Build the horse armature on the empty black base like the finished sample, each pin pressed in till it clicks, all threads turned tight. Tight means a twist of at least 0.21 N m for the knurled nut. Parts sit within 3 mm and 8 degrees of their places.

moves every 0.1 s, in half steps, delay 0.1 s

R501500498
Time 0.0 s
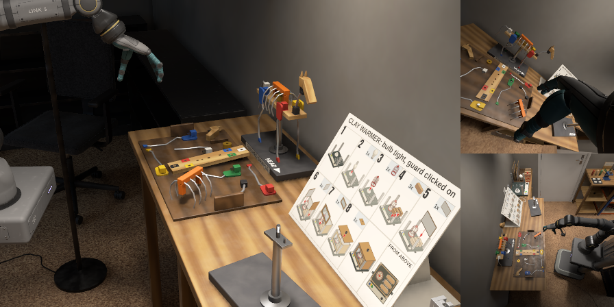C525 R443604581500600500600500505081t513490603i518589604m503590605e344573554

R501494498
R501480498e500482500
R503462499e502464501
R503448499e500450500
R503448499e500448500
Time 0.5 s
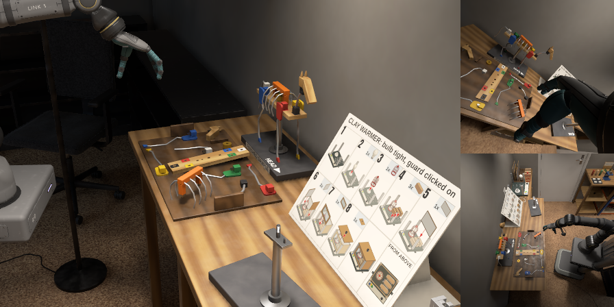C525 R443601581500600500600500505081t513490603i518589604m503590605e344570554

R501458498e498452499
R501474498e498468499
hold
hold
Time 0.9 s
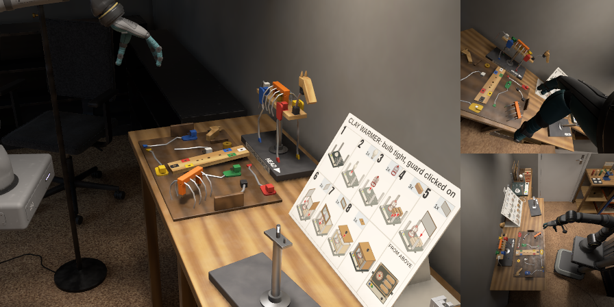C525 R443594581500600500600500505081t513490603i518589604m503590605e344562554

hold
hold
hold
Ri501500500m501500500
Ri502500500m502500500
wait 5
B502498502
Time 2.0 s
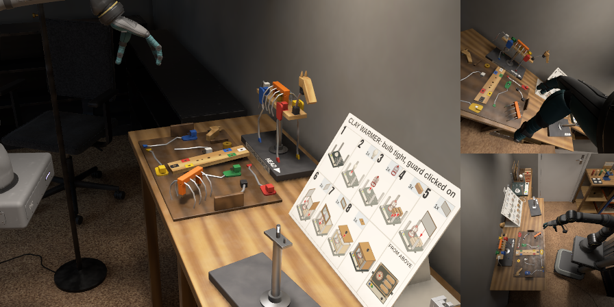C525 R443593581500600500600500505081t513490603i520589604m505590605e344562554

B509492510
B519482521
B529472533
B538465542
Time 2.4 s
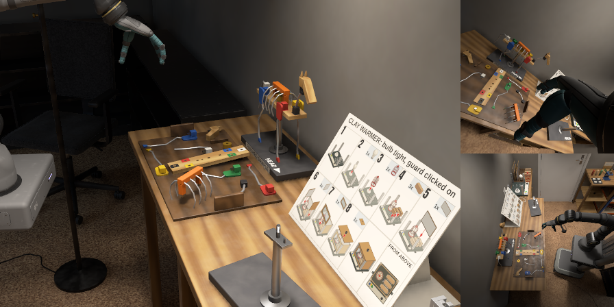C525 R448593581500600500599500510081t513490603i520589604m505590605e351562549

B544460549
B548458552
B547458552
B544460548
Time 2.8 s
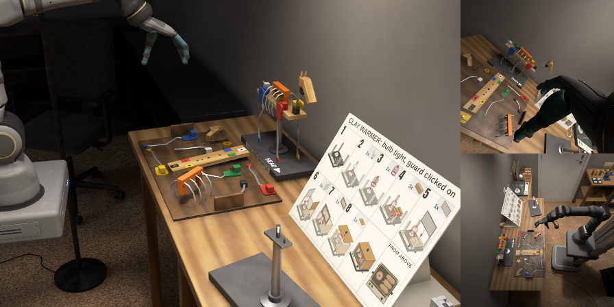C525 R461593582500600501597500523081t513490603i520589604m505590605e365562539

B538465542
B530473533
B519482522
hold
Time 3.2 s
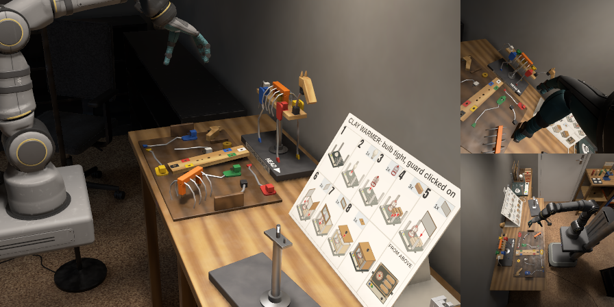C525 R473593584500600501594500533081t513490603i520589604m505590605e384562530

R495498502
hold
hold
hold
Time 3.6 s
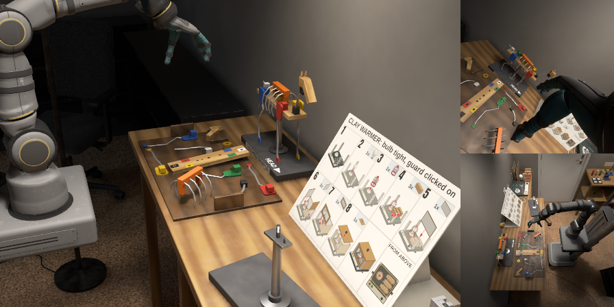C525 R473593585500600500594500534081t513490603i520589604m505590605e386562529

hold
hold
R504506501500504500500t500502501i500495501m500497500
R509512503499508502500t500508501i500492501m500492500
R519526507501514503500t500505501m500495500
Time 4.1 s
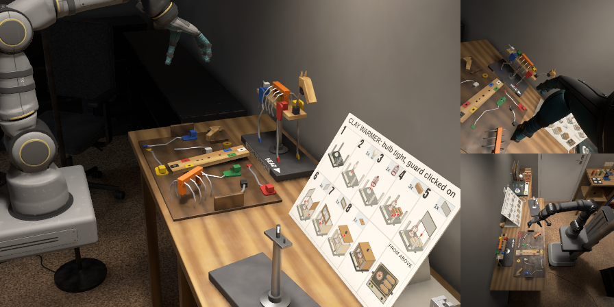C525 R473594584500600501594500533081t513490604i520586605m505588605e386562529

R526536510501520504500t500505501i500495500m500495500
R535552515501528504500m500496500
R542562519500534506500t500502500
R549572522502540507500t500502499
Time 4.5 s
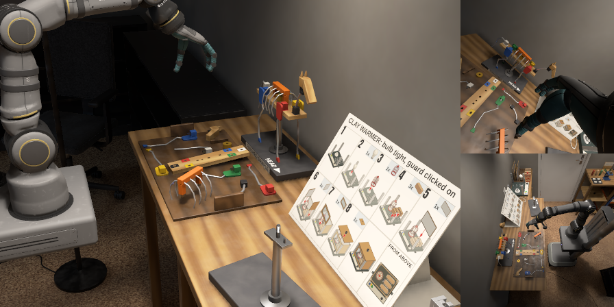C525 R478601587497600501598502520071t513497605i520579605m505581605e390562532

R551576523502542507500
R551578523502542507500t500503500i500498500m500497500
R551578523502542507500t500501500i500501500m500499500
R551578523502544507500i500501500
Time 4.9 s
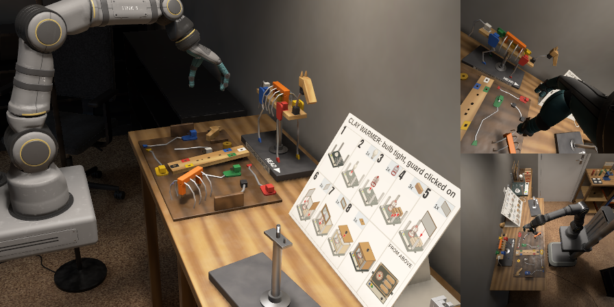C525 R486614591493600503600507495067t513499604i520578605m505579605e401564538

R552576521502544507500m500501500
R549576522502544507500
R549576522502542507500
R549578522500542506500
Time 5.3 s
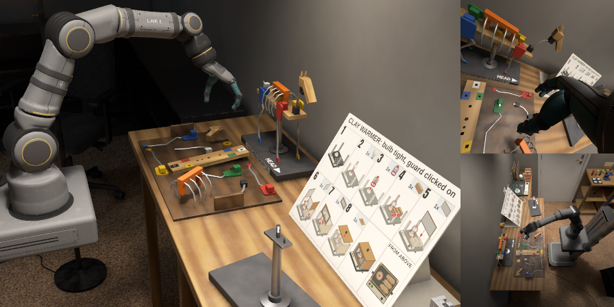C525 R495627595489599506594512469067t513499604i520579605m505579605e413569547

R550578520500542506500
R549578522502542507500
R548576521502544507500
R538574524500542506500
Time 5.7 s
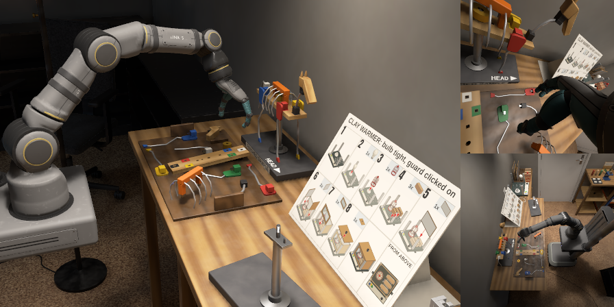C525 R503641599486599509583517446068t513499604i520579605m505579605e425580557

R525572526499542504500
R499564532497540497500
R474558535496540492500
R445548542492538487500
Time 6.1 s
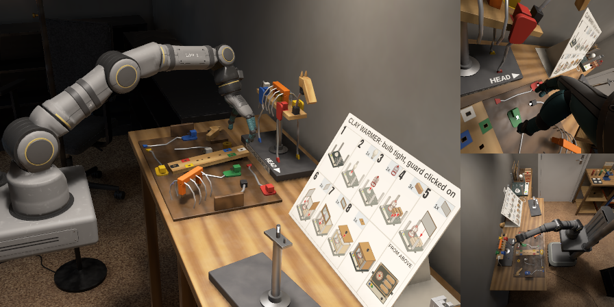C525 R507654605487599511566517427068t513499604i520579605m505579605e433596565

R422544546489536483500
R411540546487532483500
R410542542487530483500
R426544535490526486500
